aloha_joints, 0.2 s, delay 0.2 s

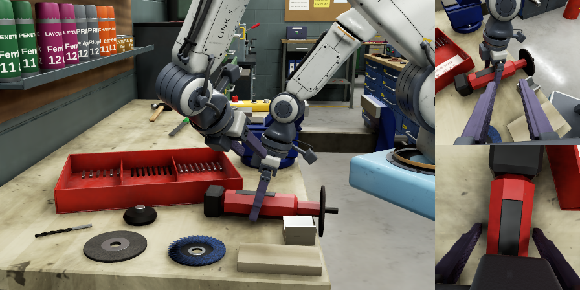R joints -42 61 82 5 22 -12, 696 202 22, 17 19 -97, 76 -65 0, 80. L joints 54 34 123 51 67 26, 577 302 201, 36 -73 -58, -88 -47 5, 36. Torso joints 824. Camera -110 771 444, 83 -48 -27, -50 -86 0
[0.951, 0.590, 2.143, 0.885, 1.177, 0.453, 0.44, -0.734, 1.068, 1.438, 0.090, 0.380, -0.211, 1.00, 0.824]

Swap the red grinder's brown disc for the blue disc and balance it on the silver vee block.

[0.951, 0.590, 2.142, 0.885, 1.177, 0.453, 0.44, -0.735, 1.070, 1.437, 0.090, 0.378, -0.210, 0.58, 0.824]
